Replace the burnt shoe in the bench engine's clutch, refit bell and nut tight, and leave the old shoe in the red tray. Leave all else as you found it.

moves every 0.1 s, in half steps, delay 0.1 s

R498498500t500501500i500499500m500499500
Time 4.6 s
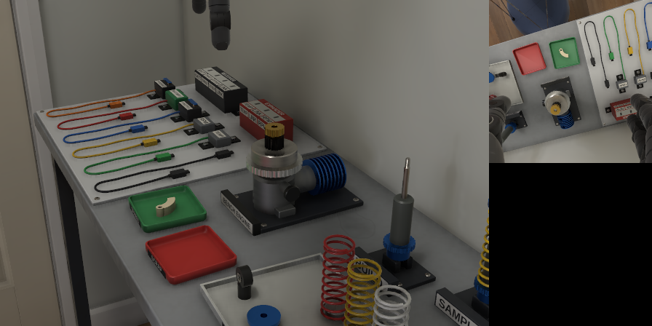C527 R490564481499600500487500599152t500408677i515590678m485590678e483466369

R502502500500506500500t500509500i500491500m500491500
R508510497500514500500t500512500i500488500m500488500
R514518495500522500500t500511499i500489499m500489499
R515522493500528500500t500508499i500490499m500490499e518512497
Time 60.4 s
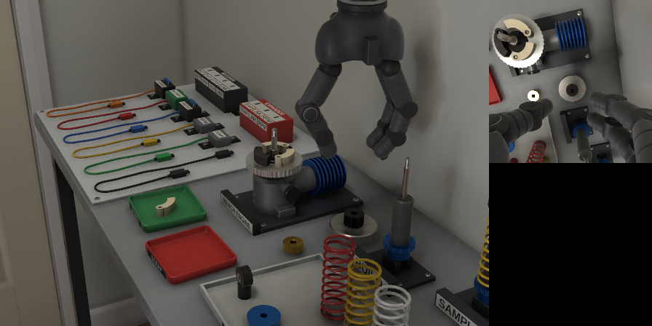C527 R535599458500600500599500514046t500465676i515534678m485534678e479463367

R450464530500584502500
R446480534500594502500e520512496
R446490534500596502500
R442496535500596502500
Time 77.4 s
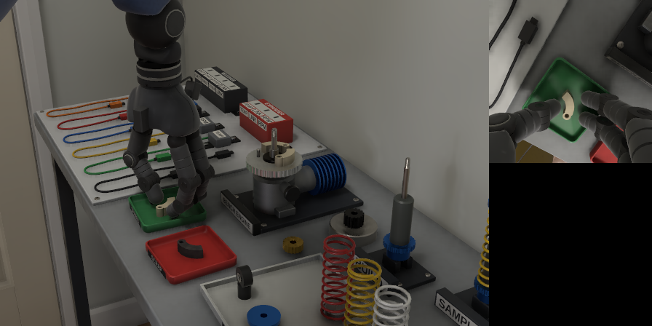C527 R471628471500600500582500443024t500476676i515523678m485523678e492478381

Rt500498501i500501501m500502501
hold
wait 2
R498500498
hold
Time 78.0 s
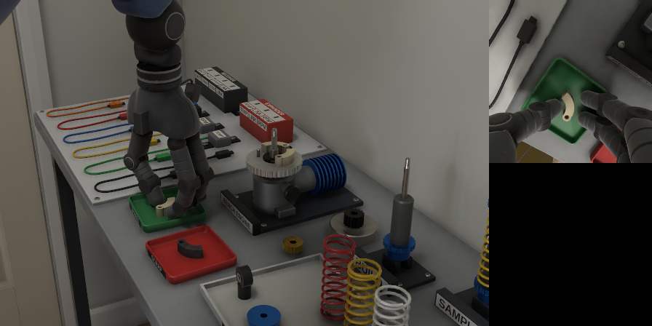C527 R471629471500600500582500443022t500477676i515522678m485522678e492479381

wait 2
Rt500504500i500494500m500495500
hold
Rt500505500i500494500m500495500
Rt500504500i500494500m500495500
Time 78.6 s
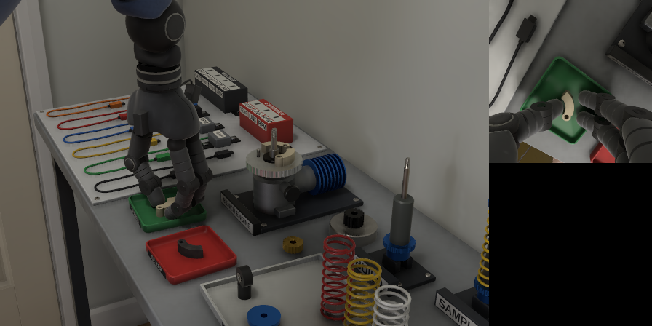C527 R471629471500600500582500443016t500480676i515518678m485518678e492479381

Rt500504500i500494500m500495500
Rt500504500i500494500m500495500
Rt500504501i500494500m500495500
Rt500501500i500498500m500499500
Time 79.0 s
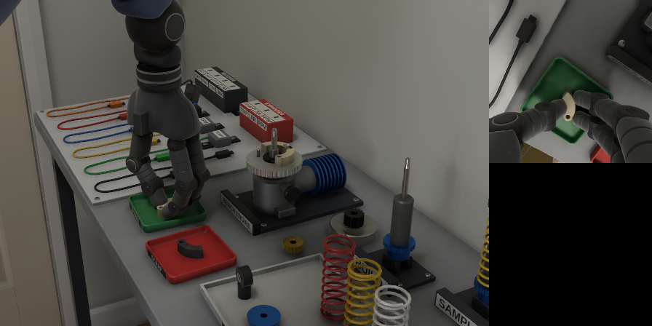C527 R471629471500600500582500443006t500484677i515512679m485513678e492479381

Rt500505498i500496498m500496498
Rt500509495i500492496m500493496
Rt500512494i500490495m500491496
hold
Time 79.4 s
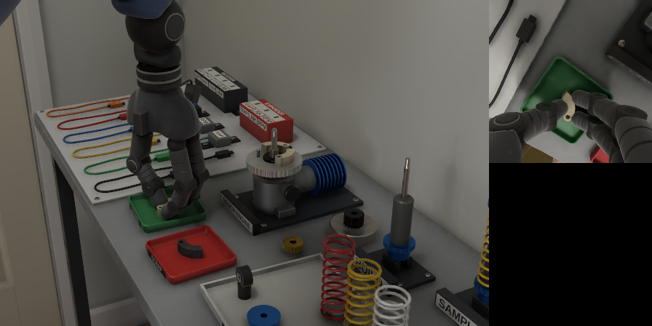C527 R471629471500600500582500443004t500485677i515511679m485512678e492479381

R498488500m500491497
R498474500
R498452500i500490496e480474479
R498430500
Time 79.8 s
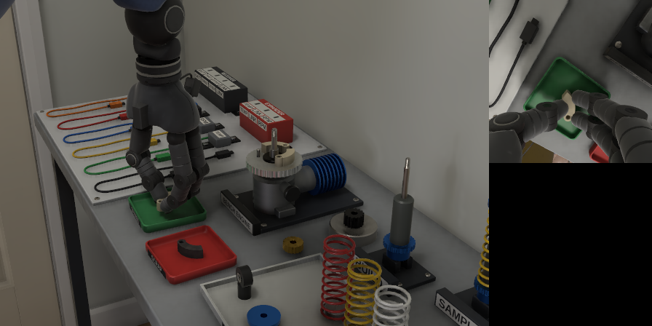C527 R471626471500600500582500443003t500486676i515510678m485512678e492477380

R500412500
R500408500500502500500
R502416502498514500500
R508428501498532500500
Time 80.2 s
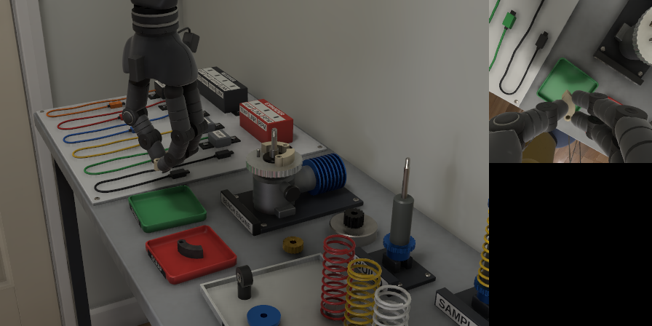C527 R472610470500600500582500443003t500486676i515510678m485511678e486469372

R516444503500554500500e498492478
R522458504500572500500e511504483
R524468504500582500500e521514488
R526476504500586500500e527518492
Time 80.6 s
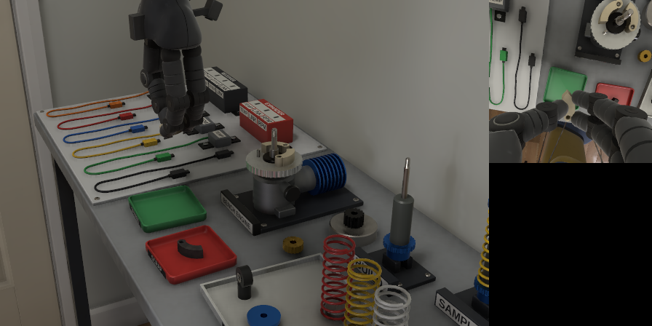C527 R476596471500600500549500413003t500486676i515510678m485511678e485467367

R526484504500586500500e528520496
R524488504500586500500
R524492504498586500500
R526492504498586500500
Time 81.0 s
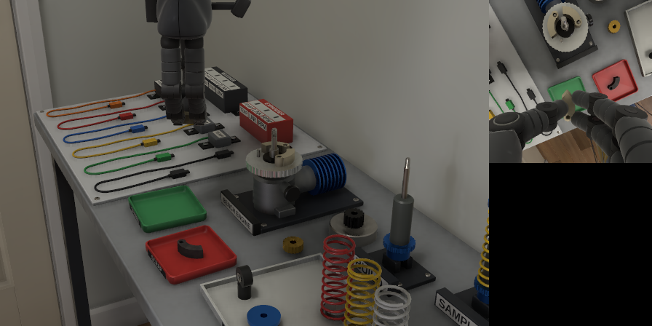C527 R482593472499600500487500401003t500486676i515510678m485511678e491471365

R526496504500588500500e528526502
R526498504500588498500
R524498504500586498500
R524498504500586500500
